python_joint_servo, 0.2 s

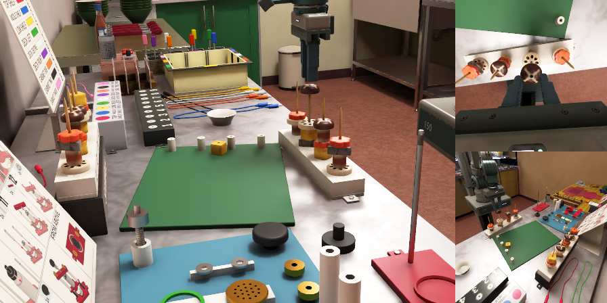R joints -7 10 -18 124 5 46 -17, 435 -60 189, 0 0 -100, 6 -100 0, 29. Torso joints 489. Base. Camera 690 975 422, -7 -93 -35, -99 10 -5
arm.servo_j([-0.126, 0.175, -0.313, 2.168, 0.080, 0.809, -0.294])
arm.gripper.move(0.029)
torso.move(0.489)
base.move(0.000, 0.000, 0.000)

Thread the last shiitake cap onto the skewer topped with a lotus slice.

arm.servo_j([-0.126, 0.174, -0.314, 2.169, 0.080, 0.808, -0.294])
arm.gripper.move(0.007)
